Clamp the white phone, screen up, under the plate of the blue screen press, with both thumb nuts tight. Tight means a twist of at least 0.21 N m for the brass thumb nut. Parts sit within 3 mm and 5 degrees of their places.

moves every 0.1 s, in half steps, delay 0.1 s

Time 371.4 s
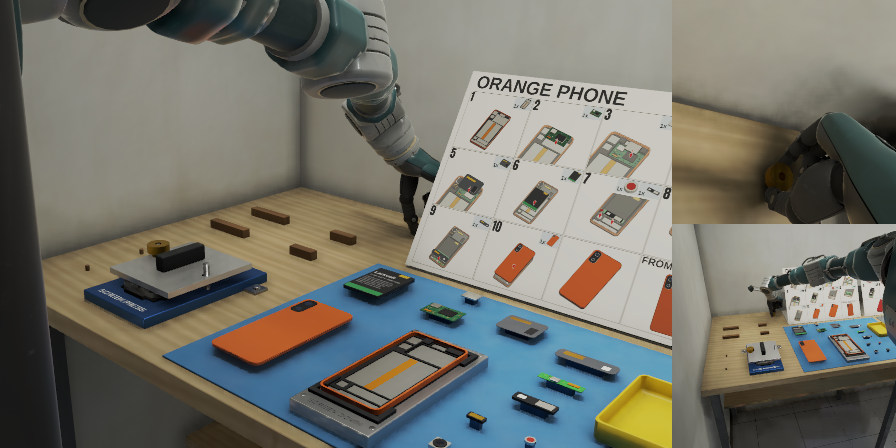C518 R535599548500600500592500538011t515529624i515566625m506544570r491541561l479540555e501519459

R498494493
R498482493m500500497r500501497l500501498
R494468493
R475452492502496501500m500500497r500501498l500501498
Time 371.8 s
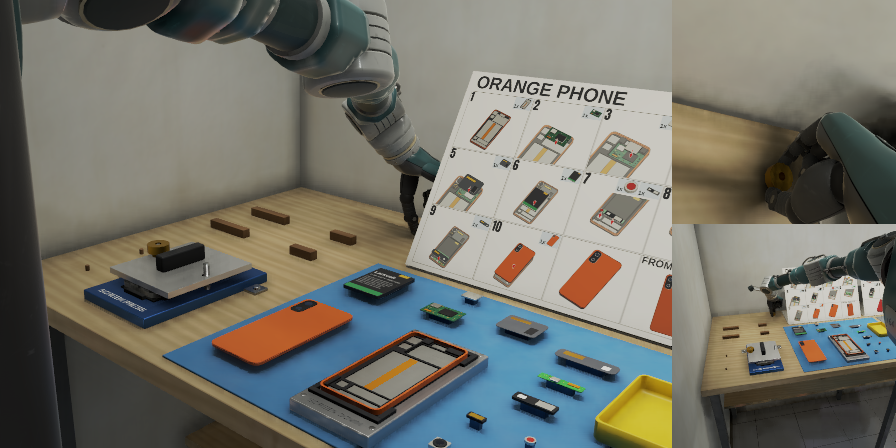C518 R535598547500600500592500538011t515529624i515566626m507544566r490541559l479540553e502518459

R452444492502490501500
R427440488500482500500
R408440487500476500500m500501499r500501499l500501499
R399444477500472500500
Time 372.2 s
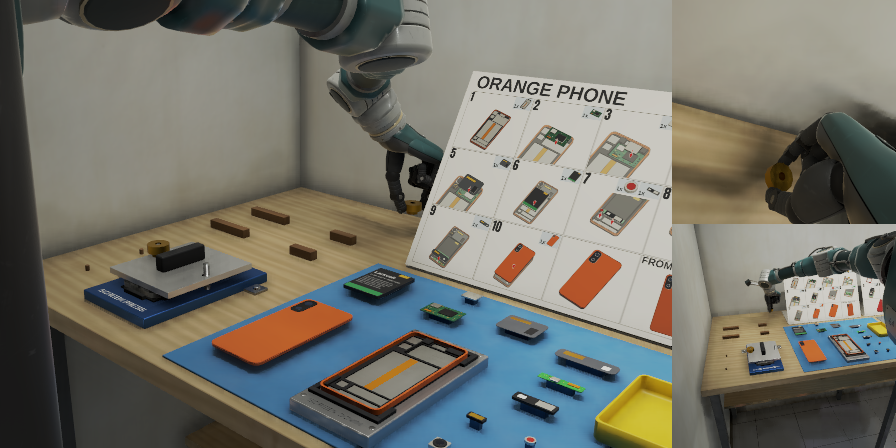C518 R527588546500600500590500544011t515529624i515566626m507544564r490541557l478541551e511511455

R401450463500468500500
R405464445498464499500
R413478431498462499500
R420492419498462499500
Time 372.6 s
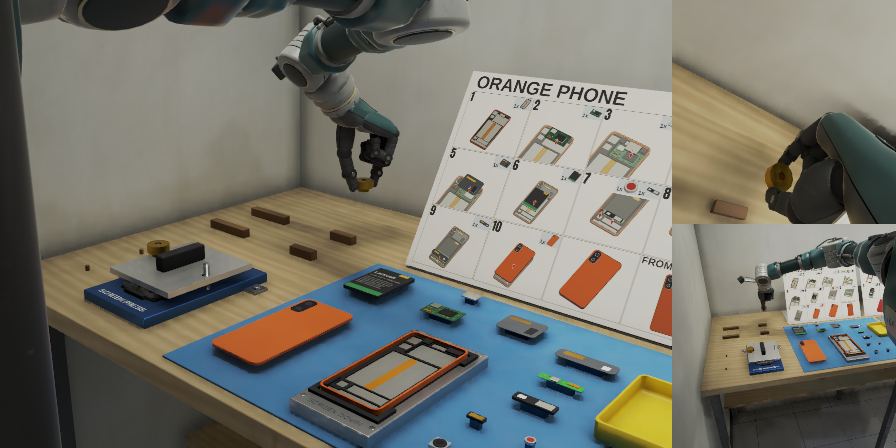C518 R507579540501600500578499563011t515529624i515566626m507545563r490542556l478542550e519504449

R425498412500462500500
R426500410498460499500
R426500410497460501500
R428502411497460501500
